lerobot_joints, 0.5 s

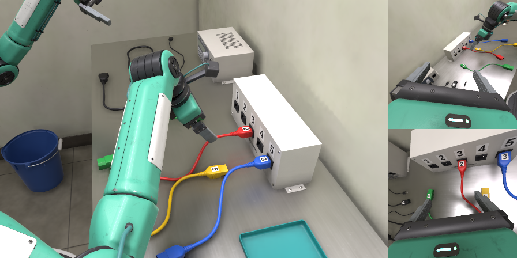R joints 50 25 -58 104 -145 81 64, 646 -47 110, 52 23 -82, 3 -97 -25, 110. L joints 14 33 15 122 -100 78 -54, 555 300 281, 61 -71 -36, -78 -45 -44, 110. Torso joints 701. Camera 412 -621 581, 27 73 -63, 93 -37 -2
{"right_j1.pos": 49.7, "right_j2.pos": 25.2, "right_j3.pos": -58.1, "right_j4.pos": 104.3, "right_j5.pos": -145.3, "right_j6.pos": 80.5, "right_j7.pos": 63.7, "right_grip.pos": 100, "left_j1.pos": 13.5, "left_j2.pos": 32.9, "left_j3.pos": 15.5, "left_j4.pos": 122.2, "left_j5.pos": -99.5, "left_j6.pos": 77.8, "left_j7.pos": -54.3, "left_grip.pos": 100, "t1.pos": 700.7}

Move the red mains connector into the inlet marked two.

{"right_j1.pos": 61.5, "right_j2.pos": 24.0, "right_j3.pos": -77.2, "right_j4.pos": 96.7, "right_j5.pos": -156.5, "right_j6.pos": 79.5, "right_j7.pos": 78.7, "right_grip.pos": 100, "left_j1.pos": 13.5, "left_j2.pos": 32.9, "left_j3.pos": 15.5, "left_j4.pos": 122.2, "left_j5.pos": -99.5, "left_j6.pos": 77.8, "left_j7.pos": -54.3, "left_grip.pos": 100, "t1.pos": 700.3}
